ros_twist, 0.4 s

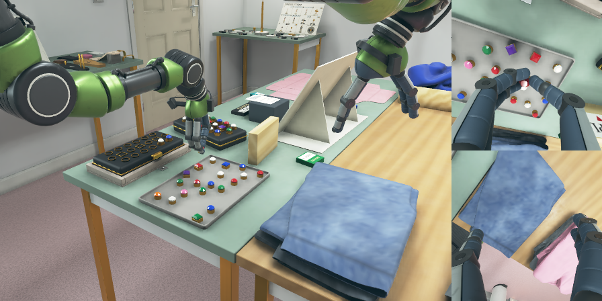R 723 -21 261, 18 6 -98, 91 -39 15, 126, tips 0 -75 146, 12 74 147, -12 74 147. L 581 391 88, 0 -1 -100, 84 54 0, 4, tips 0 12 145, 12 -4 145, -12 -14 148. Camera 108 -409 503, 52 74 -42, 82 -57 -1

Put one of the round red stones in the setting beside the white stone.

right_twist: {linear: {x: 0.000, y: 0.000, z: 0.000}, angular: {x: 0.00, y: 0.00, z: 0.00}}
right_gripper: {position: 0.126}
right_thumb: {thumb_x: 0.000, thumb_y: 0.000, thumb_z: 0.000}
right_index: {index_x: 0.000, index_y: 0.000, index_z: 0.000}
right_middle: {middle_x: 0.000, middle_y: 0.000, middle_z: 0.000}
left_twist: {linear: {x: -0.112, y: 0.222, z: -0.003}, angular: {x: 0.01, y: 0.00, z: 0.64}}
left_gripper: {position: 0.000}
left_thumb: {thumb_x: 0.000, thumb_y: 0.006, thumb_z: 0.004}
left_index: {index_x: 0.000, index_y: -0.004, index_z: 0.003}
left_middle: {middle_x: 0.000, middle_y: -0.002, middle_z: 0.000}
